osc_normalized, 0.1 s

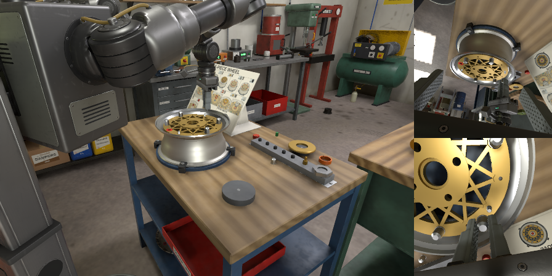R 556 -178 166, 0 0 -100, 68 74 0, 16. L 535 111 306, -21 -60 -77, 94 -33 0, 110. Base. Camera -295 -621 477, 80 42 -43, 46 -89 -1

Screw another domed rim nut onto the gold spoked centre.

[0.004, 0.014, -0.021, -0.003, 0.004, 0.022, 1.00, 0.000, 0.000, 0.000, 0.000, 0.000, 0.000, -1.00, 0.000, 0.000, 0.000]
